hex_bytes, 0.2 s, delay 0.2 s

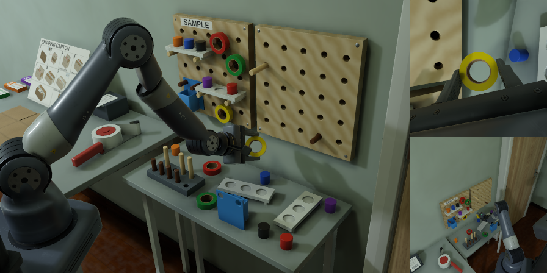R 101 647 1086, 68 45 58, -5 81 -58, 63. Camera 793, -4 48 87, 100 8 0

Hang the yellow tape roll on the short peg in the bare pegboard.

9998008048DA92D927853
